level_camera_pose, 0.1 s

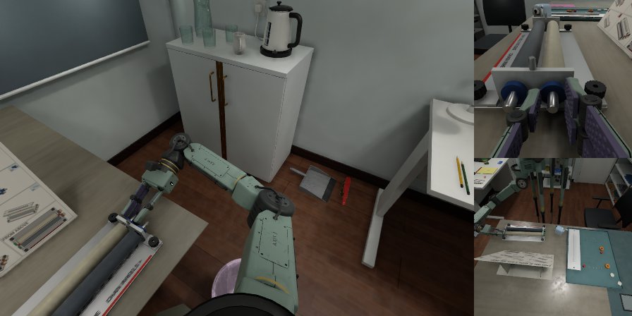R -286 561 344, -45 28 -85, -88 0 47, 26. Base. Head 2 45. Camera 1343, 0 70 71, 100 0 0
R428640336455528415412500547026 B500500500 E500500

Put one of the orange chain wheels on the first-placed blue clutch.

R430639338 E501500
